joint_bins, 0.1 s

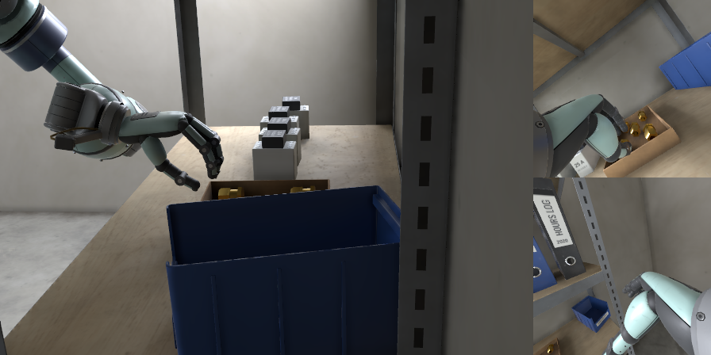R joints 95 48 -51 141 -113 86 -62, 423 -62 1345, 26 70 -66, 96 -23 14, 96, tips 15 -12 123, 21 106 124, 4 106 125, -13 107 122. L joints 2 40 -20 136 -31 -100 69, 462 381 1011, 39 41 -83, -55 -62 -56, 19, tips 15 -30 124, 21 -64 125, 4 -65 125, -12 -66 122. Torso joints 484. Camera 1270 -99 1335, -76 56 -33, 61 79 -5

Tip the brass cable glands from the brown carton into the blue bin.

128 128 128 128 128 128 128 255 128 128 128 128 128 128 128 128 128 128 128 128 128 127 127 128 127 128 128 41 128 136 130 128 122 129 127 126 129 128 128 128 128
